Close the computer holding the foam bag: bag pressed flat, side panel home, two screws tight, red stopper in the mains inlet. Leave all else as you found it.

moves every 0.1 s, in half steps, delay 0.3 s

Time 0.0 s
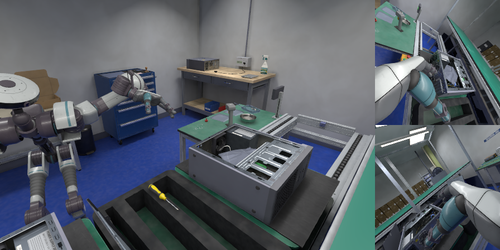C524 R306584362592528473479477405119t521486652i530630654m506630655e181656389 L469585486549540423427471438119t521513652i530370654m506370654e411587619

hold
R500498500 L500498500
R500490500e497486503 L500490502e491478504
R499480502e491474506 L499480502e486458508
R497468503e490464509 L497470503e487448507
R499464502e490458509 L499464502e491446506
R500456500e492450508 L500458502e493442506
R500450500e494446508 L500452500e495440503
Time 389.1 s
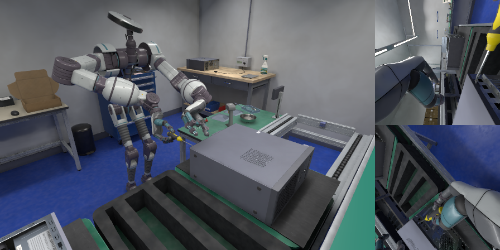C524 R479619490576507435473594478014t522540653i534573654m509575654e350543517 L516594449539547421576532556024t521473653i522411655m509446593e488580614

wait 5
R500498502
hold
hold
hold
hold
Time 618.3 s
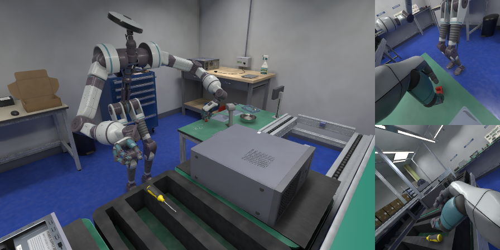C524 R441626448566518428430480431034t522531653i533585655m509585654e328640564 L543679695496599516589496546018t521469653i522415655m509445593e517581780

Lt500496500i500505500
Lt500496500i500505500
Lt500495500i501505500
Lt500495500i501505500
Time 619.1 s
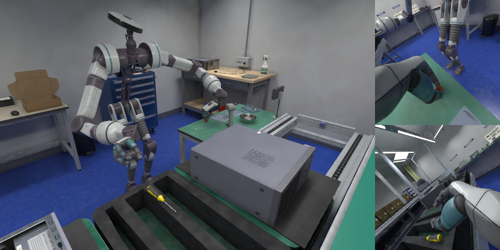C524 R441626448566518428430480431034t522531653i533585655m509585654e328640564 L543679695496599516589496546002t522458653i524427655m509445593e517581780

Lt500495500i500505500
Lt500499500
Lt501491497i501509497m500500498
Lt502483493i503517492m500501496
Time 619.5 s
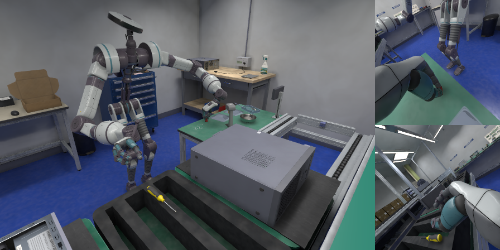C524 R441626448566518428430480431034t522531653i533585655m509585654e328640564 L543679695496599516589496546000t521453654i525432656m509445593e517581780

Lt503476490i504522489
Lm500500496
L498486499m500500496
L496462499t502479492i498522490m500500496
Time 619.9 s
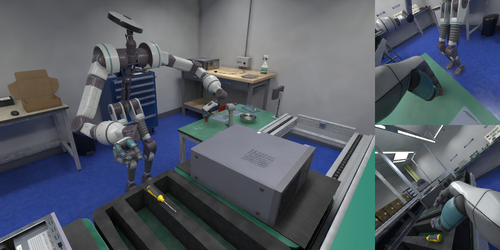C524 R441626448566518428430480431034t522531653i533585655m509585654e328640564 L543679695496599516589496546000t521451653i526433655m509446590e517581780

L492436492498500500500t505480493m500500496
L488416476496498499500
L489418451488496495500t509480493m500500496
L493440425481494489500
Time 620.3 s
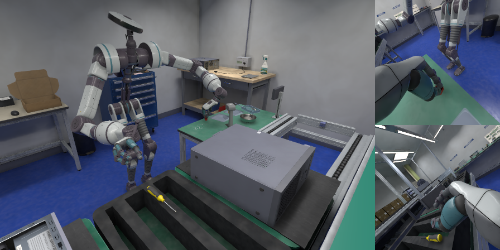C524 R441626448566518428430480431034t522531653i533585655m509585654e328640564 L542671694497599515589496546000t517449652i527434654m509446585e518576781

L494460406474492488500t510479492i503521491m500500497
L496468398472492487500t511479492m500499498
L496468398472492487500
L496468398471490485500m500498498e505518486
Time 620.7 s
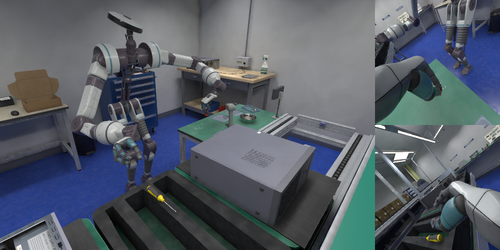C524 R441626448566518428430480431034t522531653i533585655m509585654e328640564 L541658680503600504587495550000t517450652i525434654m509446581e518572782

L496470396471490485500e504522484
L496470396471492485500
L496472396469492485500
L496476396469492485500
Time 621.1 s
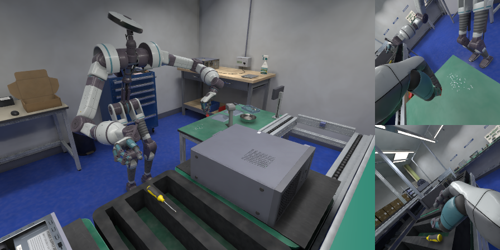C524 R441626448566518427430480431034t522531653i533585655m509585654e328640564 L541651657514598485583496556000t518450652i525434655m509444579e520577779

L496480396469492485500t512479492
L495486394469492483500
L497490391471490483500
L497490391471490483500
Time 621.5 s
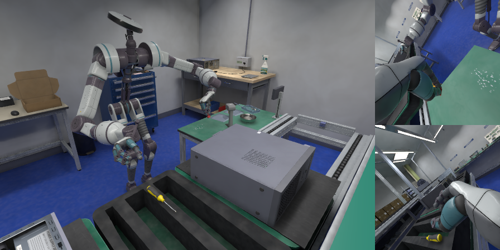C524 R441626448566518427430480431034t522531653i533585655m509585654e328639564 L540645635525591467580500561000t518450652i525434655m509444578e520587772

L495492392469492483500
L495492392469492483500
L495492392469490483500
L494492390469490483500
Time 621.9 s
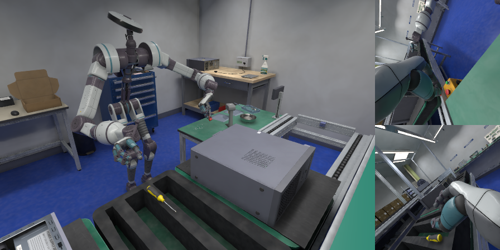C524 R441626448566518427430480431034t522531653i533585655m509585654e328639564 L540643612537579452576504565000t519450652i525434655m509444578e519601762

L494494390470492481500t512479492
L496494389470492481500
L494496390469490483500
L494502390469490483500
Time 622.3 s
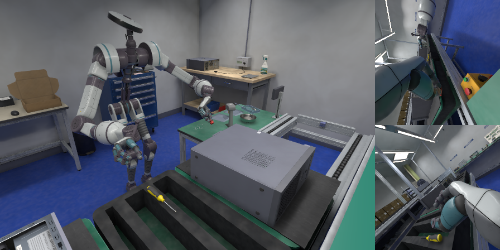C524 R441626448566518427430480431034t522531653i533585655m509585654e328639564 L540640588549563440572509568000t519450652i525434655m509444578e516616747

L494508390471490483500t513479492i503521491
L498514389475492484500
L499522391478492485500
L501526390478492485500
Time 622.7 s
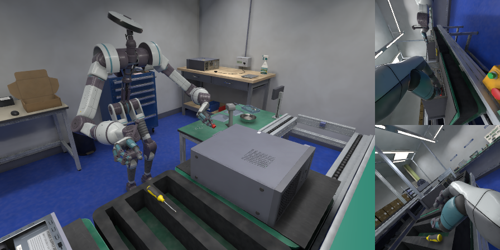C524 R441626448566518427430480431034t522531653i533585655m509585654e328639564 L540639565559543432569516570000t519450652i525434655m509444578e508632729

L503532390478492487500
L511530392478494487500
L519526404483496490500
L531520428490496494500
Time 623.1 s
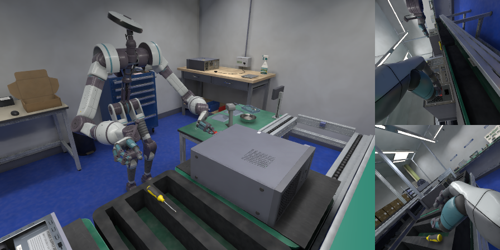C524 R441626448566518427430480431034t522531653i533585655m509585654e328639564 L541643542566526430567521571000t520450652i526434655m509444578e501639709

L535514450
L531510467
L520506480500500498500t513478491
L508506492
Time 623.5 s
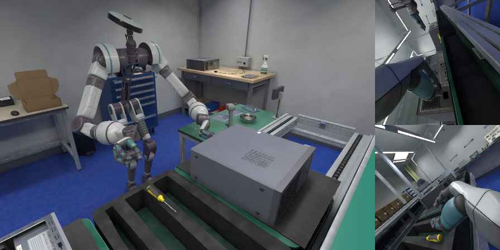C524 R441626448566518427430480431034t522531653i533585655m509585654e328639564 L547646526569517430566524571000t520450652i526434655m509444578e506634694

hold
hold
hold
hold
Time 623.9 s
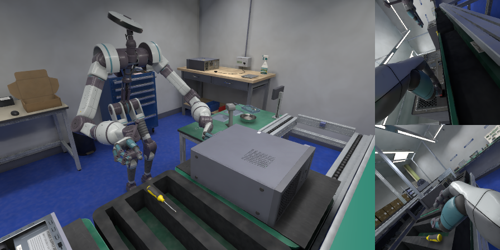C524 R441626448566518428430480431034t522531653i533585655m509585654e328639564 L549647523569516430567523571000t520450653i526433655m509444578e509630691

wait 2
L499498496500506500500
L502500493498510500500
L511500493498514500500e578402488
L511506493500518500500e579390480
L517498494498520499500e567392472
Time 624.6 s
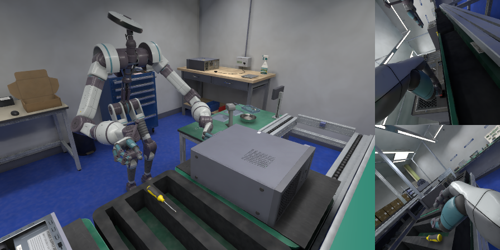C524 R441626448566518428430480431034t522531653i533585655m509585654e328639564 L549647523567516428568523569000t521450653i526433655m509444578e514624690

L513502495498520499500e547410467
L511500493500518498500
L509500494500514500500
L505500497500510500500
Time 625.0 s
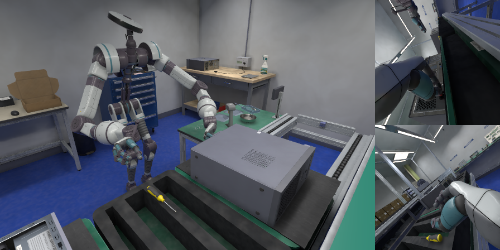C524 R441626448566518427430480431034t522531653i533585655m509585654e328639564 L551648521558514420576524560000t521450653i526433655m509444578e527605685

L503500497500506500500
L501500498502504500500
hold
hold
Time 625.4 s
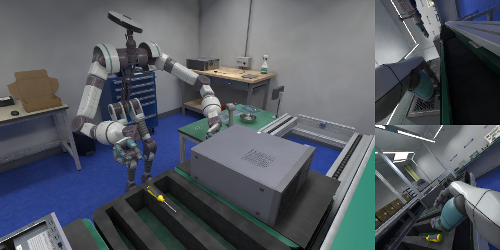C524 R441626448566518428430480431034t522531653i533585655m509585654e328639564 L552648520551513415581524553000t521450653i526433655m509444578e530598681

hold
hold
hold
L502500500
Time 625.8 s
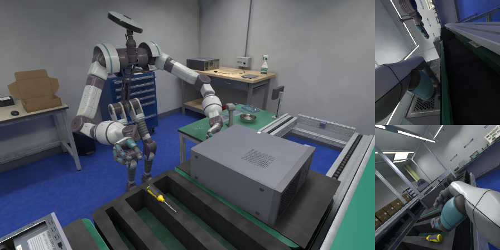C524 R441626448566518428430480431034t522531653i533585655m509585654e328639564 L553648520550513415582524552000t521450653i526433655m509444578e530597680

L503500497
L504500493
L506500492
L508500492
L508500492
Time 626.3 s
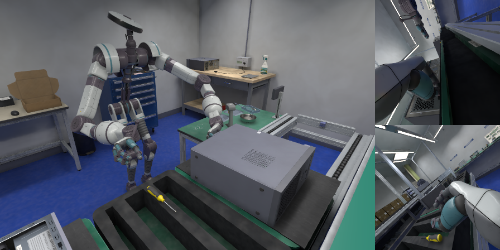C524 R441626448566518428430480431034t522531653i533585655m509585654e328639564 L553648519550514415582524552000t521450653i526433655m509444578e530596679

L508500492
L500498502
hold
hold
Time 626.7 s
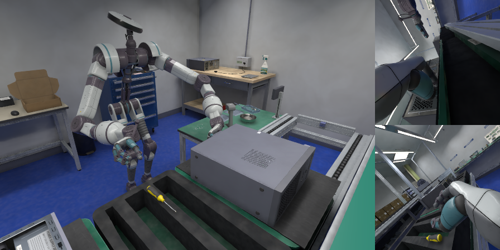C524 R441626448566518428430480431034t522531653i533585655m509585654e328639564 L554648518550514414582524552000t521450652i526433655m509444578e529596677

hold
hold
hold
L500500502498500500500
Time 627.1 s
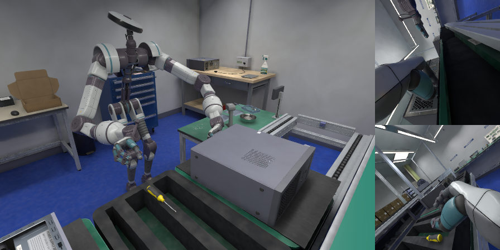C524 R441626448566518428430480431034t522531653i533585655m509585654e328639564 L554648518550514415582524552000t521450652i526433655m509444578e530596678

L502502501
L505504503
L503504503
L503506503
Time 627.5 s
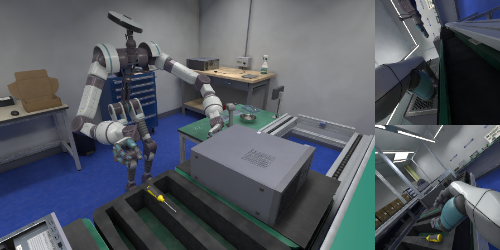C524 R441626448566518428430480431034t522531653i533585655m509585654e328639564 L554648518550513414582524552000t521450652i526433655m509444578e530597678

L502504501500496502500
L501500498503490505500
L497498495508486506500
L496494493513484501500
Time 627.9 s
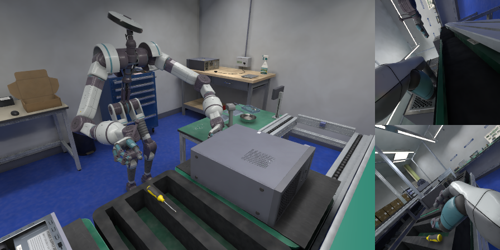C524 R441626448566518428430480431034t522531653i533585655m509585654e328639564 L555648519551513415581525552000t521450652i526433655m509444578e529597679

L494496491516484498500
L496496493510486506500
L499496494500490515500
L501496498491494515500
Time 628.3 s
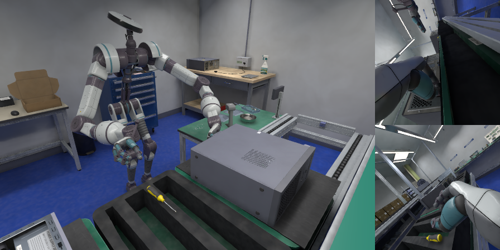C524 R441626448567518428430480431034t522531653i533585655m509585654e328639564 L555648518560521422575521563000t521450652i526433655m509444578e527603682

L502498500488500511500
L502500500494504500500
L501498498501506489500
L500500498504506491500
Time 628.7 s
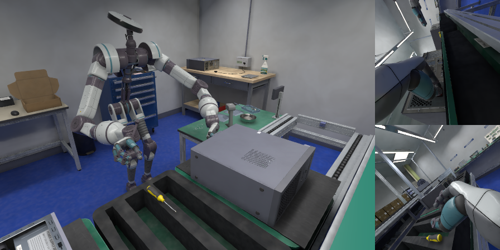C524 R441626448567518428430480431034t522531653i533585655m509585654e328639564 L554648517561524424570530565000t521450652i526433655m509444578e525608682

hold
hold
L498502500500500500500
hold
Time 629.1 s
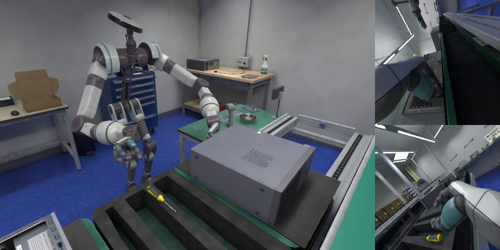C524 R441626448566518428430480431034t522531653i533585655m509585654e328639564 L555647517559521422573526563000t521450653i526433655m509444578e527604681

hold
L500500498
hold
L500500498
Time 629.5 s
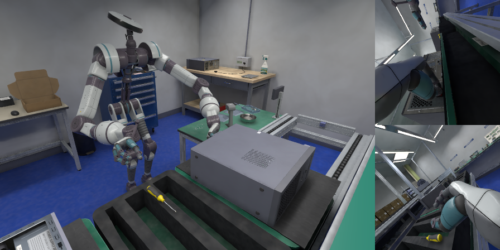C524 R441626448566518428430480431034t522531653i533585655m509585654e328639564 L555647517559521422573526563000t521450653i526433655m509444578e527604681

L501500498
L503500495
L506500492
L506500490
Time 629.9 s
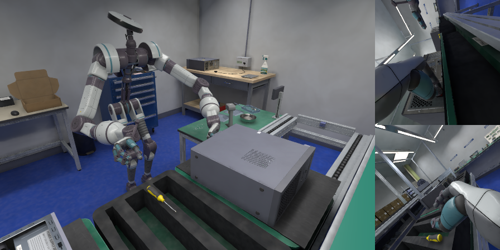C524 R441626448566518428430480431034t522531653i533585655m509585654e328639564 L555647517559521422573526563000t521450653i526433655m509444578e526604681

L506498490
L506498490
L508498490
L500500500
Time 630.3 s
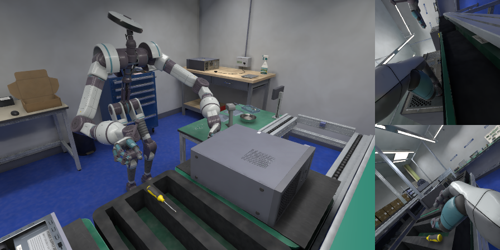C524 R441626448566518428430480431034t522531653i533585655m509585654e328639564 L556647516559521423573526563000t521451653i526433655m509444578e527603679

L498500499t512479492
hold
hold
hold
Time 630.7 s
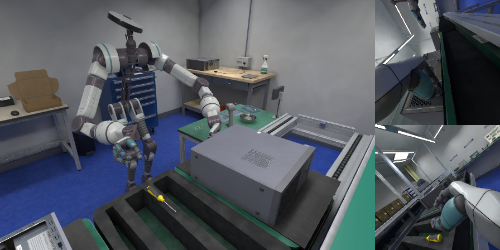C524 R441626448566518428430480431034t522531653i533585655m509585654e328639564 L556647516559521422573526563000t521451653i526433655m509444578e526603679

hold
hold
L499498496503500497500
L500498494507500494500
L500496494504496501500
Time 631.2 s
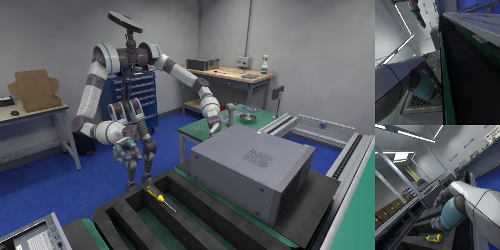C524 R441626448566518428430480431034t522531653i533585655m509585654e328639564 L556647516559521422573526563000t522451653i526433655m509444578e526603679

L499494494500494508500
L500498494492498510500
L503502497487504505500
L503502497491508496500
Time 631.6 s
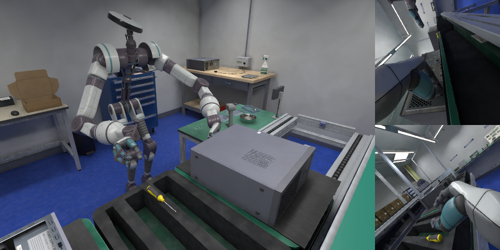C524 R441626449567518428430480431034t522531653i533585655m509585654e328639564 L556647515561524425571524566000t522451653i526434655m509444578e526605680

L503502497498510490500
L503500495502504493500
L500498494504496501500
hold
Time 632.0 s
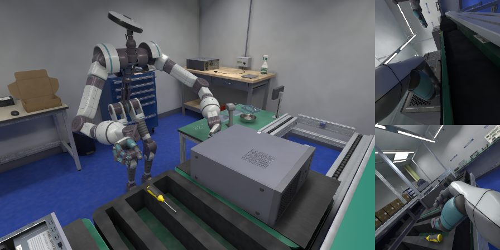C524 R441626448566518428430480431034t522531653i533585655m509585654e328639564 L556647516558519421575527561000t522451653i526434655m509444578e527602679

L500498494502498501500
hold
hold
hold
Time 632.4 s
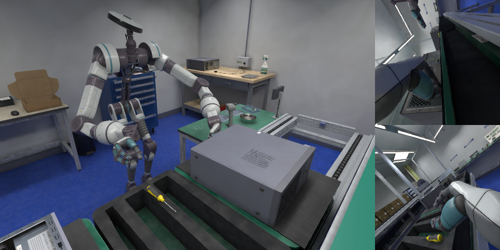C524 R441626449567518428430480431034t522531653i533585655m509585654e328639564 L556647515560521423573525563000t522451653i526434655m509444578e526603679

L502498493
hold
L504498493503500497500
L504498493505500495500
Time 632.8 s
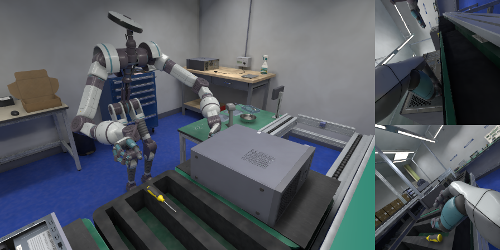C524 R441626449566518428430480431034t522531653i533585655m509585654e328639564 L556647515560522423573525563000t522451653i526434655m509444578e526603679

L505498495498500500500
L505500495488500511500
L504500493492500508500
L504498493501500498500
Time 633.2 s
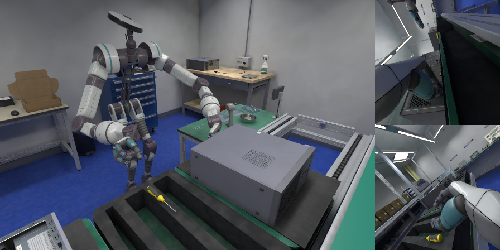C524 R441626449566518428430480431034t522531653i533585655m509585654e328639564 L556647515560522423573524564000t522451653i526434655m509444578e526603679

hold
L504498493501500498500
hold
L506498492
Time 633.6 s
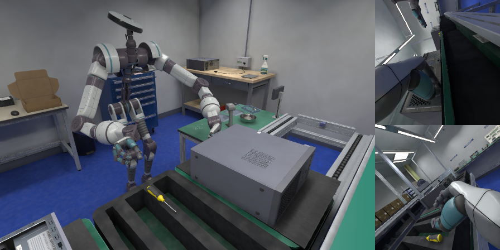C524 R441626449566518428430480431034t522531653i533585655m509585654e328639564 L556647515559521422573526563000t522451653i526434655m509444578e526603679

hold
hold
L501502498
hold
L501502498
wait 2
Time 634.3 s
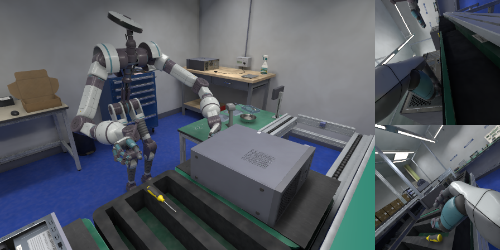C524 R441626448567518428430480431034t522531653i533585655m509585654e328639564 L556647516560521423573526563000t522451653i526434655m509444578e526604679

hold
L500500500
hold
hold
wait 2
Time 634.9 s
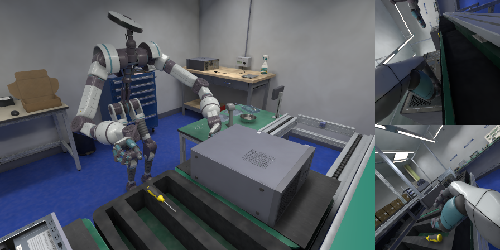C524 R441626448566518428430480431034t522531653i533585655m509585654e328639564 L556647516560521422573526563000t522451653i526434655m509444578e526604679

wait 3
Lt509484494i502517493
Lt503494498i500506498
Lt500501500i500499500
hold
Li501499500
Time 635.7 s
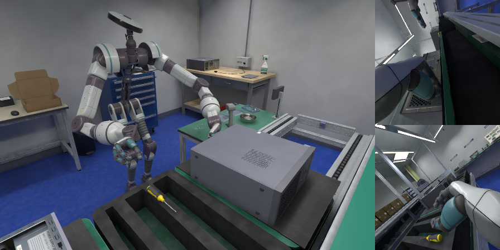C524 R441626448566518428430480431034t522531653i533585655m509585654e328639564 L556648516560521422573526563000t521452653i525434655m509444578e526604679

Lt501501500
Lt501503500i500498500
Lt501508500i498493499m500501504
Lt501511500i498488499m500501507
Lt500508500i498491500m500500507
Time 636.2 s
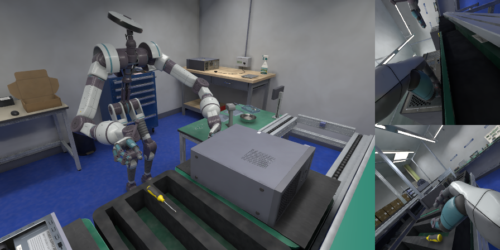C524 R441626448566518428430480431034t522531653i533585655m509585654e328639564 L556647516560521422573526563000t521453653i526431655m509444578e526604680

Lm500499506
Lm500501507
Lm500502505
Lm500501505
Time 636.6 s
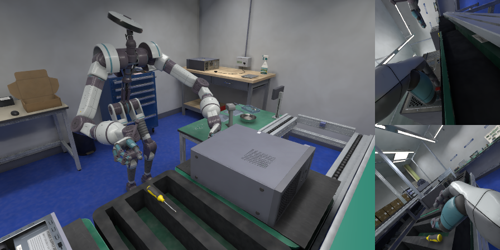C524 R441626448566518428430480431034t522531653i533585655m509585654e328639564 L556647516560521422573526563010t522463653i524421655m509444585e526604679

hold
hold
hold
hold
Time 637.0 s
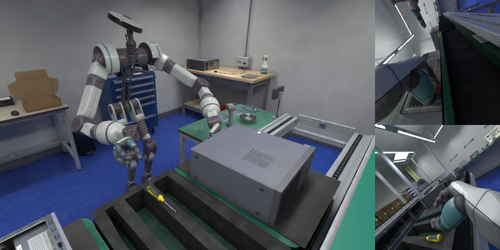C524 R441626448566518428430480431034t522531653i533585655m509585654e328639564 L556647516560521422573526563010t522464653i523420655m509446593e526604679

L499500502
L492496508
L484492517
L476484533
L475474548
L482462552
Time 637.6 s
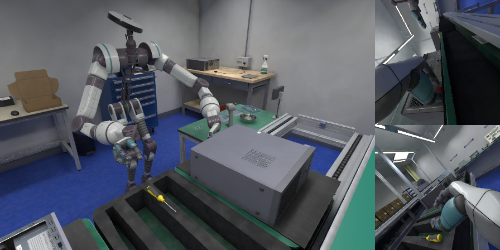C524 R441626448567518428430480431034t522531653i533585655m509585654e328639564 L554647517560521422573526563011t522464653i523420655m509445593e526605682

L493452551
L498448548
L498448548
L498450548
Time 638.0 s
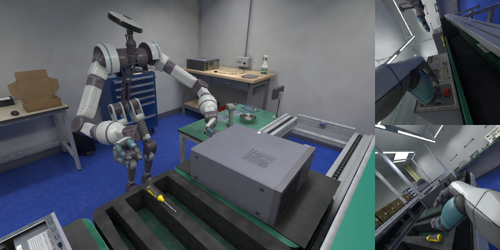C524 R441626448567518428430480431034t522531653i533585655m509585654e328639564 L551639528560521423573526563011t522464653i523420655m509445593e526609696

L498450548
L498456542
L498464533
L500476523
